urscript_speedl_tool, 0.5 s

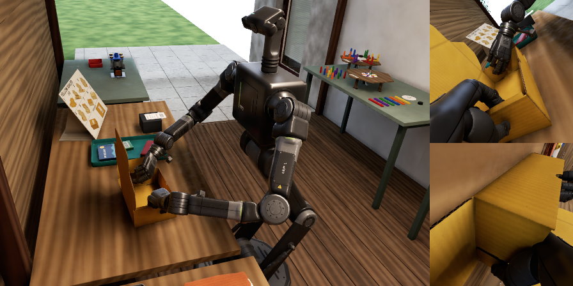R -316 882 1235, -85 45 -26, 36 16 -92, 0, tips 16 37 124, 27 50 124, 6 50 123, -10 43 56, -22 41 51. L -163 869 1033, -20 94 28, 53 34 -78, 7, tips 15 -38 123, 24 -58 124, 7 -61 125, -10 -41 61, -21 -40 55. Base. Camera 1728, 2 48 87, 100 -5 0

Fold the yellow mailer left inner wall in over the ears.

speedl(in_tool([0.000, 0.000, -0.002, 0.00, 0.00, 0.00]), a=5) # right
rq_move(255) # right
set_thumb([0.000, 0.000, 0.000]) # right
set_index([0.000, 0.000, 0.000]) # right
set_middle([0.000, 0.000, 0.000]) # right
set_ring([0.000, 0.000, 0.000]) # right
set_little([0.000, 0.000, 0.000]) # right
speedl(in_tool([0.001, 0.010, 0.023, 0.00, 0.00, 0.00]), a=5) # left
rq_move(255) # left
set_thumb([-0.001, 0.006, 0.006]) # left
set_index([0.000, -0.002, 0.001]) # left
set_middle([0.000, 0.000, 0.000]) # left
set_ring([-0.001, -0.001, -0.004]) # left
set_little([-0.001, -0.002, -0.006]) # left
set_base([0.000, 0.000, 0.000])
